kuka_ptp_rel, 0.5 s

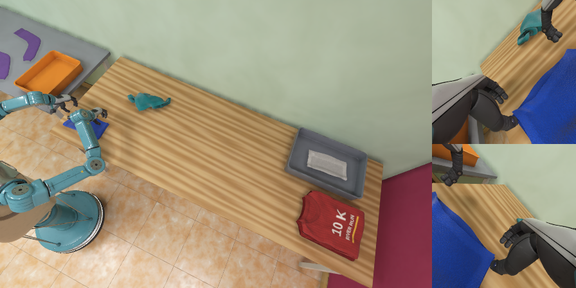R joints 71 22 -52 89 34 -84 39, 639 -109 71, 0 0 -100, 99 15 0, 42, tips 15 19 125, 21 75 125, 4 75 126. L joints 76 25 -60 92 38 -84 49, 626 108 71, -1 0 -100, -100 9 1, 42, tips 15 -18 125, 21 -75 125, 4 -75 126. Torso joints 211. Base. Camera 232 -999 1296, 43 12 -90, 42 -90 8

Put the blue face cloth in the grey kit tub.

R: PTP_REL {A1 -3.65, A2 4.38, A3 0.57, A4 14.53, A5 -3.72, A6 -3.60, A7 5.73}
R: GRIP(41.4)
L: PTP_REL {A1 -2.32, A2 4.06, A3 0.22, A4 13.81, A5 -4.19, A6 -4.51, A7 6.11}
